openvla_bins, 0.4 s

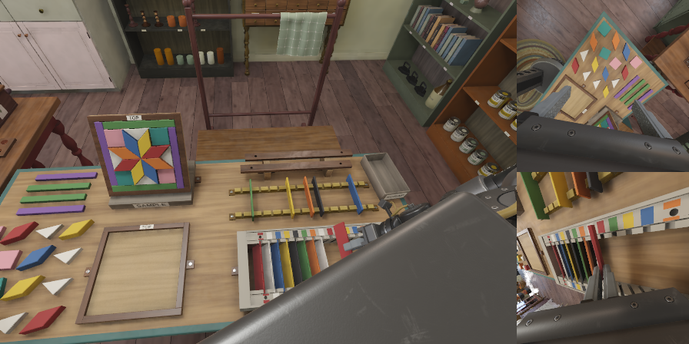R 264 217 729, -57 48 67, 82 24 52, 5. L -694 47 406, -1 61 79, -56 -66 50, 110. Camera 804, 3 -60 -80

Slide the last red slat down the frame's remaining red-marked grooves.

126 138 129 127 124 130 0 128 128 128 128 128 128 255
